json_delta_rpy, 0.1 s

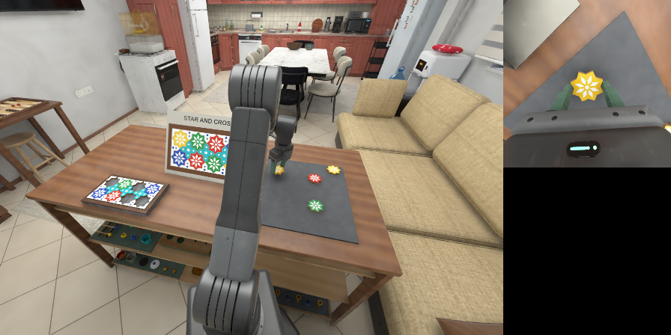R 560 -285 54, 6 4 -100, 51 -86 -1, 58. Base. Camera -85 -20 633, 75 -16 -64, -21 -98 0

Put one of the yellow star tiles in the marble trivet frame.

{"arm": {"position": {"x": -9.9, "y": 12.7, "z": 8.7}, "grip": 0.44}}
